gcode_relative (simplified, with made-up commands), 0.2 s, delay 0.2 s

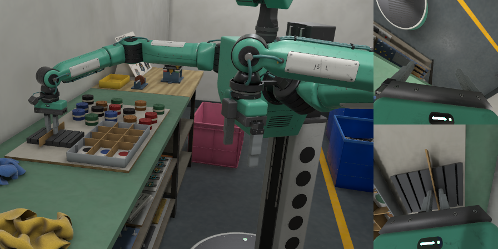R 750 -316 49, 0 0 -100, 89 -46 0, 17. L 357 466 268, 0 0 -100, 0 100 0, 110. Base. Camera 726 1153 594, -32 -89 -34, -95 32 5

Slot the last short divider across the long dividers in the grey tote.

T1 G91 G1 X0.0 Y0.0 Z0.0 A0.0 B0.0 C0.0 S0.0
